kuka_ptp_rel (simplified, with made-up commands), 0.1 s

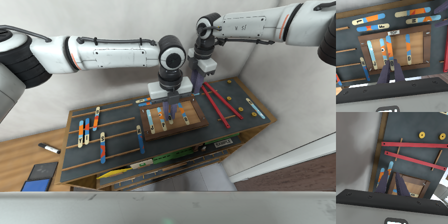R joints 102 14 -120 61 -66 73 -72, 582 -127 67, -1 0 -100, -92 -39 0, 26. L joints 90 12 -95 92 91 -85 95, 424 -7 68, -2 0 -100, 27 -96 -1, 14. Torso joints 320. Base. Head 0 54. Camera 143 0 487, 58 0 -81, 0 -100 0

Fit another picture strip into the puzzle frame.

R: PTP_REL {A1 -0.96, A2 -0.19, A3 -0.24, A4 -1.48, A5 -0.06, A6 -0.49, A7 1.16}
L: PTP_REL {A1 -0.66, A2 -2.11, A3 -0.10, A4 -2.35, A5 -0.44, A6 0.22, A7 -0.19}
L: GRIP(0.0)
